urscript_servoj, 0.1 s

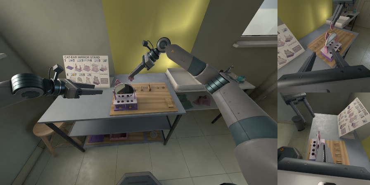R joints 80 27 -62 87 -78 73 -29, 677 16 260, 3 71 -71, 100 -6 -2, 4. L joints 78 73 -73 136 69 -46 -151, 568 225 238, 60 -54 -59, -66 -75 1, 70. Torso joints 618. Base. Head -3 42. Camera 139 -3 590, 74 -4 -67, -5 -100 0
servoj([1.3988, 0.4739, -1.0836, 1.5222, -1.3606, 1.2784, -0.5049]) # right
rq_move(247) # right
servoj([1.3677, 1.2827, -1.2712, 2.3682, 1.2071, -0.8102, -2.6395]) # left
rq_move(116) # left
set_torso([0.618])
set_base([0.000, 0.000, 0.0000])
set_head([-0.0533, 0.7334])

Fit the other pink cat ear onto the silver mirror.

servoj([1.3878, 0.4482, -1.0863, 1.5317, -1.3404, 1.2942, -0.5467]) # right
rq_move(255) # right
set_base([0.000, 0.000, 0.0004])
set_head([-0.0509, 0.7335])
